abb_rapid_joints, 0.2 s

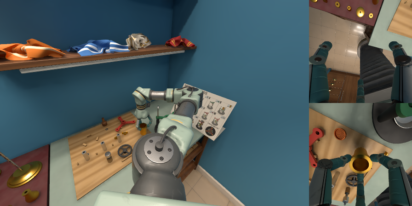R joints 96 118 -103 109 -126 101 11, 169 -626 105, 0 0 -100, -64 77 0, 52, tips 0 -33 146, 30 17 146, -30 17 146. L joints 111 9 -88 90 -109 117 -47, 452 -29 325, 0 0 -100, 0 -100 0, 142, tips 0 82 147, 71 -41 147, -71 -41 147. Torso joints 375. Base. Head -84 32. Camera 33 -93 631, 9 -84 -53, -99 -10 0
T_ROB_R: MoveAbsJ [96.1,117.7,-103.0,108.9,-126.3,100.7,10.8], vmax, fine, tool0;
T_ROB_R: g_MoveTo 51.7;
T_ROB_R: Set_thumb [0.0,-33.0,146.3];
T_ROB_R: Set_index [29.6,17.2,146.0];
T_ROB_R: Set_middle [-29.7,17.1,146.0];
T_ROB_L: MoveAbsJ [110.5,8.9,-88.1,89.7,-108.8,116.7,-47.0], vmax, fine, tool0;
T_ROB_L: g_MoveTo 142.1;
T_ROB_L: Set_thumb [0.0,82.0,146.6];
T_ROB_L: Set_index [71.1,-41.0,146.5];
T_ROB_L: Set_middle [-71.1,-41.0,146.5];
Set_torso [375.2];
Set_base [0.0,0.0,0.0];
Set_head [-84.0,32.1];

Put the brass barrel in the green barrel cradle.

T_ROB_R: MoveAbsJ [93.0,119.9,-97.0,109.7,-125.7,104.3,7.3], vmax, fine, tool0;
T_ROB_R: g_MoveTo 36.8;
T_ROB_R: Set_thumb [0.0,-18.8,141.6];
T_ROB_R: Set_index [12.0,6.7,139.3];
T_ROB_R: Set_middle [-12.4,6.5,139.3];
T_ROB_L: MoveAbsJ [110.5,9.0,-88.0,89.9,-108.8,116.7,-46.9], vmax, fine, tool0;
